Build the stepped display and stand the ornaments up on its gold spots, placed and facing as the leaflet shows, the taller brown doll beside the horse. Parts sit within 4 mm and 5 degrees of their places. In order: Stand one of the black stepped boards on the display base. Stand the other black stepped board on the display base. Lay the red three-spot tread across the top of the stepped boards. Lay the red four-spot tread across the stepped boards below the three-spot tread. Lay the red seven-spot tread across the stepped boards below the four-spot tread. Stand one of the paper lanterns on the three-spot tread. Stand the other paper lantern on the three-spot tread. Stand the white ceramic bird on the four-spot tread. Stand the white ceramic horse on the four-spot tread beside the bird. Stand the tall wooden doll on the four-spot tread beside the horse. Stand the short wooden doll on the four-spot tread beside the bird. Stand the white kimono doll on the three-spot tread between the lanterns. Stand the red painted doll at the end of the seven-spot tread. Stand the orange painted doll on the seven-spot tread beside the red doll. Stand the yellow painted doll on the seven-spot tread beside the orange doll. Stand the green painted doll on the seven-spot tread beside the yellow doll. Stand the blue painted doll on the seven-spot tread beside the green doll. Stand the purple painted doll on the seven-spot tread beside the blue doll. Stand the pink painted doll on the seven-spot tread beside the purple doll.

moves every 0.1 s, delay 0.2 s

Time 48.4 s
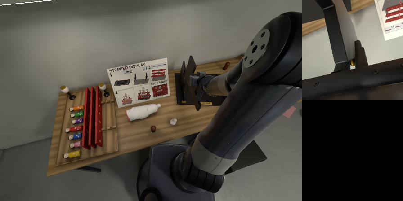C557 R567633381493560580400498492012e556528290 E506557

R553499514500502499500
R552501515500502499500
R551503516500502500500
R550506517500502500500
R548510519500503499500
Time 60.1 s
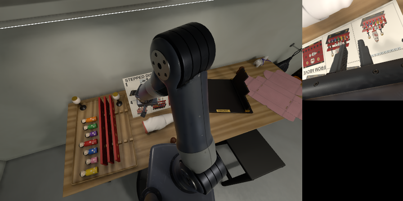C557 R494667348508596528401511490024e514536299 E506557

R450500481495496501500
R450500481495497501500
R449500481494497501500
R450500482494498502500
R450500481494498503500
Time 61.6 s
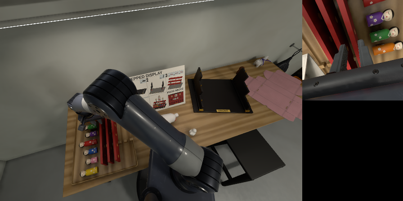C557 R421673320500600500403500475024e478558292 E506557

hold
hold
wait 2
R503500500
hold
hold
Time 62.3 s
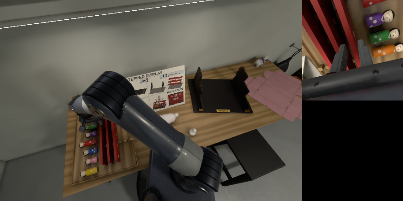C557 R421675320500600500403500475024e477559292 E506557

hold
R501505499500499500500
R502512499
R502519498500500499500
R501523499
R501526499
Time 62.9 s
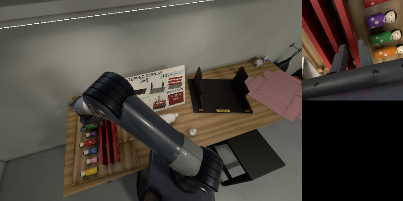C557 R421679320500600500403500474024e475562293 E506557

R501525500
R501522500
R501518500
R501513500
R501509500
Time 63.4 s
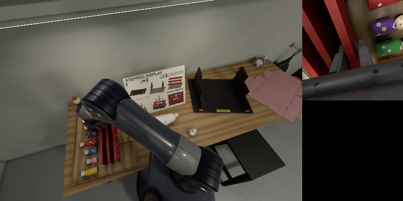C557 R421691320501600500403501475024e471569295 E506557

R501505499
hold
R501499500
R501499500500500500476
hold
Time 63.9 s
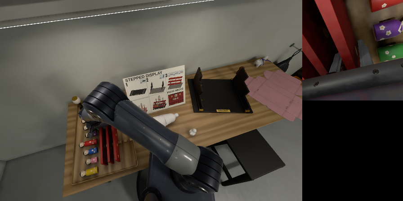C557 R421696320501600500403501475024e470572296 E506557

hold
hold
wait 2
R501491500
R501483500
R501476500
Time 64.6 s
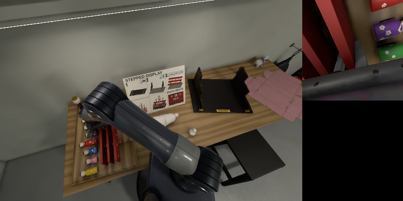C557 R421696320501600500403501475012e470572296 E506557

R501471500
R502463500500499500500
R503457500
R506452501
R510449502
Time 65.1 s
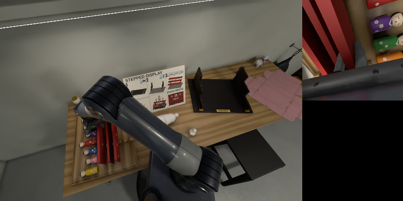C557 R422682320501600500403501474012e475563294 E506557

R514447503
R518449503501500500500
R522450504
R526452505501500501500
R530455507501500501500
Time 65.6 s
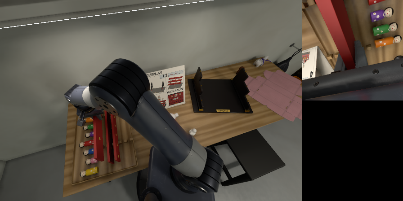C557 R427656321500600500403501474012e488547289 E506557

R533458508502500501500
R536461509503500500500
R539465510503500500500
R543469512503500501500
R546472513504500501500
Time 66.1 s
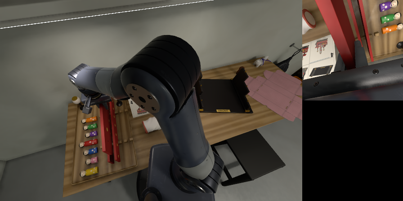C557 R446630326499600504404500474012e511530281 E506557

R547476514505500500500
R547481516506500500500
R549485518507499499500
R550488519508499499500
R549492521508498498500
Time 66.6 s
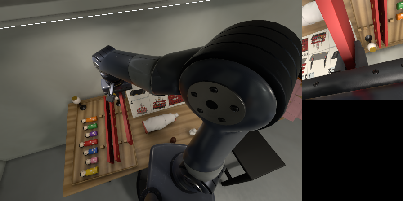C557 R468618333497599512404500474012e526524274 E506557

R550495524509498497500
R550498526510498496500
R549499527510497496500
R548500528511496495500
R548501529511495493500
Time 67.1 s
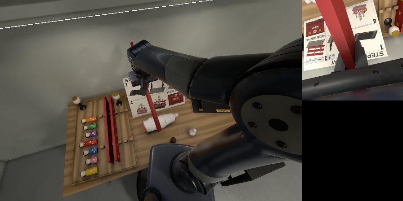C557 R498615347500596530405510470012e538522265 E506557

R549501529511495492500
R548502529511494492500
R548503529510493491500
R548503529510493490500
R548503528510493489500
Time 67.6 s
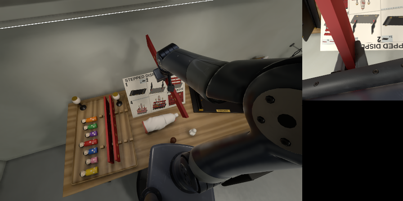C557 R521616361507588547410526465012e540522264 E506557

R548503527510492489500
R548504527510491489500
R548504526509490489500
R549505526510490489500
R549505526511490489500
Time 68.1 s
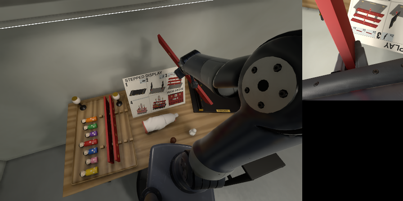C557 R547618377514575564424550459012e542523272 E506557

R549504526511490489500
R549503526512491491500
R549503526513491492500
R548502526513492492500
R548502527514494492500
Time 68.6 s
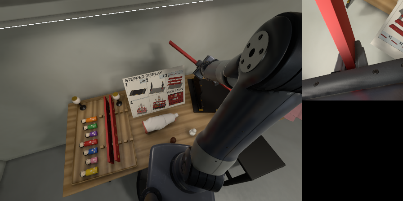C557 R575621392513556582445573459012e553528290 E506557

R547503528514495493500
R546505529514495493500
R545506529513495492500
R544509529512496491500
R543512528512496490500
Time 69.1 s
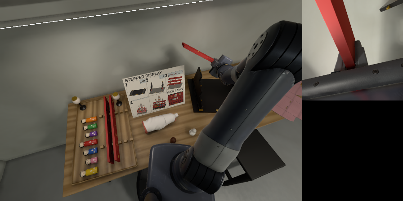C557 R601624407508532594462589474012e571541306 E506557

R543517526511496489500
R541521524510496488500
R537526522510496488500
R534531519509496488500
R528536514507497489500
